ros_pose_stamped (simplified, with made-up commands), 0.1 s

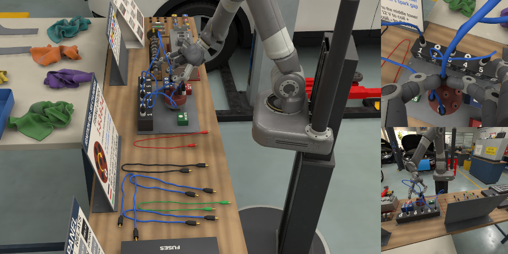R 526 -158 175, 62 33 -71, 50 -86 4, 9, tips 0 -19 158, 30 95 176, 0 14 161, -30 95 177. Base. Camera 198 1501 1171, 11 -79 -60, -99 -17 3
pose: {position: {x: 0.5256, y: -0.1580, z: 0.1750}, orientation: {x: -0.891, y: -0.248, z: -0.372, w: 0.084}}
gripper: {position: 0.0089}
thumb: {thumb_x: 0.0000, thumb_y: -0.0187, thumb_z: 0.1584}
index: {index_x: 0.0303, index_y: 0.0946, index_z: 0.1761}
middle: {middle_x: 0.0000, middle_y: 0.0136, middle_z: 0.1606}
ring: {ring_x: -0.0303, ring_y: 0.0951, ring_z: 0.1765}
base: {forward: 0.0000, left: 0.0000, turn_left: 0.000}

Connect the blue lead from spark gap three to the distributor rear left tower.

pose: {position: {x: 0.5224, y: -0.1508, z: 0.1535}, orientation: {x: -0.887, y: -0.249, z: -0.380, w: 0.086}}
gripper: {position: 0.0000}
thumb: {thumb_x: 0.0000, thumb_y: -0.0034, thumb_z: 0.1497}
index: {index_x: 0.0303, index_y: 0.0943, index_z: 0.1762}
middle: {middle_x: 0.0000, middle_y: -0.0119, middle_z: 0.1431}
ring: {ring_x: -0.0303, ring_y: 0.0950, ring_z: 0.1766}
